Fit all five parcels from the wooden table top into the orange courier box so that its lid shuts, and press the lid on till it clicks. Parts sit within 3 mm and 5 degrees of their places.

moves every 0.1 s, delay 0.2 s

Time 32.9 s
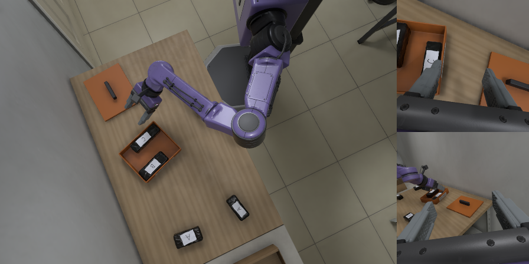C579 R436703437466509406406498534094e515685546 L445747308450572452430499571069e538687286

L559506447502473498500
L559506447502473498500
L559507447502473498500
L559506448502473498500
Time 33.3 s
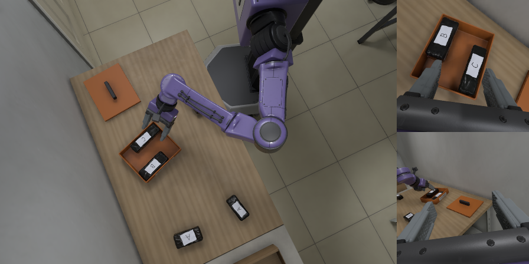C579 R437703437466509406406498534094e515685546 L464749291467574442413499549069e554695283

L559506448502473499500
L560506448502473499500
L560506448502473499500e543521513
L560506448502473499500
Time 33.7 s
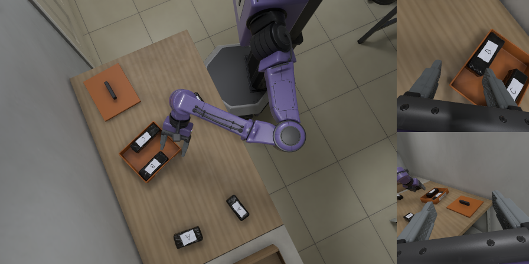C579 R436703437466509406406498534094e515685546 L481751275485577438403499523069e570706286

L560505448502473499500
L560505448502473499500
L560506449503473500500
L560505449503473500500
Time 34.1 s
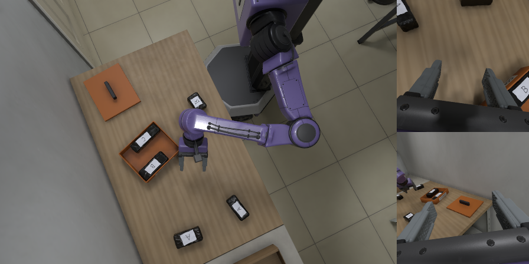C579 R436703437466509406406498534094e516685546 L500753259503578438400499495069e582711290

L559504450502474500500
L559503450502474500500
L559503451502474500500
L557504452502474501500
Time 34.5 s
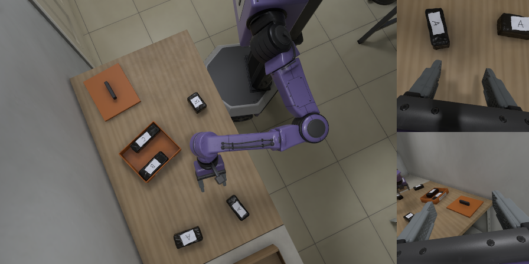C579 R437703437466509406406498534094e516685546 L518754244519580444406500467069e589714294

L549505459502478501500
L538505468501483501500
L524504481500489500500
L512502490
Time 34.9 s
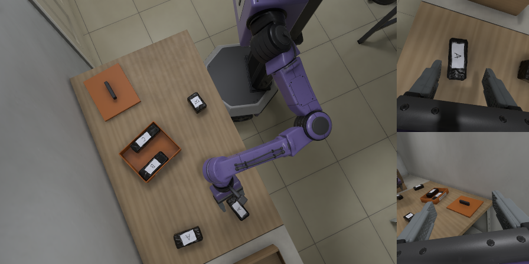C579 R437703437466509406406498534094e516685546 L534756230531582452417500445069e591715296

hold
hold
hold
L502506498500500500482
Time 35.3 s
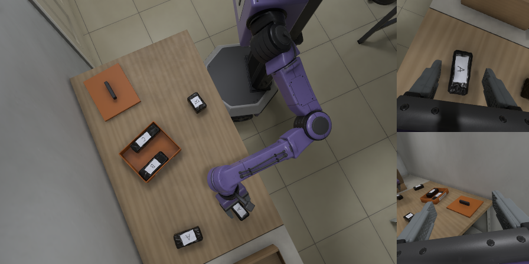C579 R436703437466509406406498534094e516685546 L537757228534582454420500440069e591715296

L503512495
L505520493
L505523493
L505523494
L503519496
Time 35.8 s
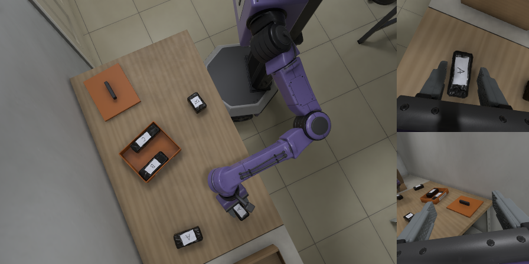C579 R436703437466509406406498534094e516685546 L538760227534582454420500440051e591717296

L502513498
hold
hold
hold
